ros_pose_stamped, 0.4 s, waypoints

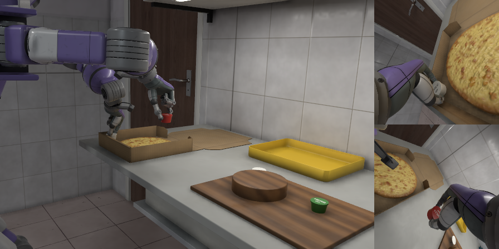R 511 -205 172, 11 -29 -95, 94 35 0, 21, tips 15 22 124, 14 70 125, 7 45 62, -10 43 56. L 457 95 47, -22 22 -95, -71 -70 0, 21, tips 15 -22 124, 15 -71 125, 6 -45 63, -11 -43 56. Base. Camera -111 -1148 381, 59 78 -21, 80 -60 3
right_pose: {position: {x: 0.5109, y: -0.2046, z: 0.1725}, orientation: {x: 0.565, y: 0.810, z: -0.090, w: 0.129}}
right_gripper: {position: 0.0209}
right_thumb: {thumb_x: 0.0152, thumb_y: 0.0218, thumb_z: 0.1243}
right_index: {index_x: 0.0144, index_y: 0.0705, index_z: 0.1254}
right_middle: {middle_x: 0.0065, middle_y: 0.0450, middle_z: 0.0622}
right_ring: {ring_x: -0.0101, ring_y: 0.0429, ring_z: 0.0557}
left_pose: {position: {x: 0.4569, y: 0.0953, z: 0.0471}, orientation: {x: -0.912, y: 0.380, z: 0.145, w: 0.062}}
left_gripper: {position: 0.0208}
left_thumb: {thumb_x: 0.0149, thumb_y: -0.0221, thumb_z: 0.1239}
left_index: {index_x: 0.0154, index_y: -0.0706, index_z: 0.1252}
left_middle: {middle_x: 0.0061, middle_y: -0.0452, middle_z: 0.0627}
left_ring: {ring_x: -0.0107, ring_y: -0.0428, ring_z: 0.0557}
base: {forward: 0.0000, left: 0.0000, turn_left: 0.000}

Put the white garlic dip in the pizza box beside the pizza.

right_pose: {position: {x: 0.5109, y: -0.2048, z: 0.1727}, orientation: {x: 0.565, y: 0.810, z: -0.090, w: 0.129}}
right_gripper: {position: 0.0058}
right_thumb: {thumb_x: 0.0142, thumb_y: 0.0328, thumb_z: 0.1223}
right_index: {index_x: 0.0162, index_y: 0.0577, index_z: 0.1225}
right_ring: {ring_x: -0.0101, ring_y: 0.0424, ring_z: 0.0560}
left_pose: {position: {x: 0.4552, y: 0.0960, z: 0.0253}, orientation: {x: -0.911, y: 0.381, z: 0.145, w: 0.061}}
left_gripper: {position: 0.0058}
left_thumb: {thumb_x: 0.0161, thumb_y: -0.0324, thumb_z: 0.1219}
left_index: {index_x: 0.0166, index_y: -0.0595, index_z: 0.1230}
left_middle: {middle_x: 0.0061, middle_y: -0.0448, middle_z: 0.0631}
left_ring: {ring_x: -0.0102, ring_y: -0.0424, ring_z: 0.0560}
base: {forward: 0.0000, left: -0.0001, turn_left: 0.000}
